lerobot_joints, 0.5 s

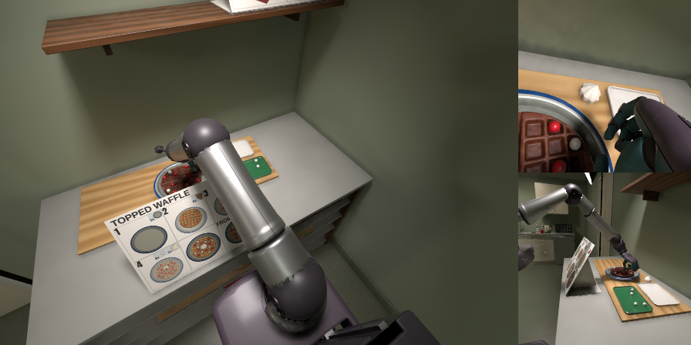R joints -8 63 4 66 -56 38 92, 732 41 69, 1 0 -100, 76 -65 0, 10, tips 17 29 107, 18 64 108, 7 43 74, -10 40 66, -21 39 59. Torso joints 745. Base. Camera 11 117 807, 56 -32 -76, -49 -87 0
{"j1.pos": -8.0, "j2.pos": 63.1, "j3.pos": 3.9, "j4.pos": 66.4, "j5.pos": -56.0, "j6.pos": 38.1, "j7.pos": 91.9, "grip.pos": 10, "thumb_x.pos": 17.1, "thumb_y.pos": 29.2, "thumb_z.pos": 106.7, "index_x.pos": 17.8, "index_y.pos": 64.2, "index_z.pos": 108.2, "middle_x.pos": 6.6, "middle_y.pos": 43.3, "middle_z.pos": 73.6, "ring_x.pos": -9.9, "ring_y.pos": 40.2, "ring_z.pos": 66.2, "little_x.pos": -21.4, "little_y.pos": 38.9, "little_z.pos": 59.4, "t1.pos": 745.1, "forward.pos": 0.0, "left.pos": 0.0, "turn_left.pos": 0.0}

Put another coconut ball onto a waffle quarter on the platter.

{"j1.pos": -1.9, "j2.pos": 59.2, "j3.pos": -1.1, "j4.pos": 75.4, "j5.pos": -54.4, "j6.pos": 38.2, "j7.pos": 101.3, "grip.pos": 10, "thumb_x.pos": 17.0, "thumb_y.pos": 29.4, "thumb_z.pos": 106.7, "index_x.pos": 17.8, "index_y.pos": 64.2, "index_z.pos": 108.2, "middle_x.pos": 6.6, "middle_y.pos": 43.4, "middle_z.pos": 73.7, "ring_x.pos": -9.9, "ring_y.pos": 40.2, "ring_z.pos": 66.2, "little_x.pos": -20.8, "little_y.pos": 38.9, "little_z.pos": 59.0, "t1.pos": 745.0, "forward.pos": 0.0, "left.pos": 0.2, "turn_left.pos": 0.0}
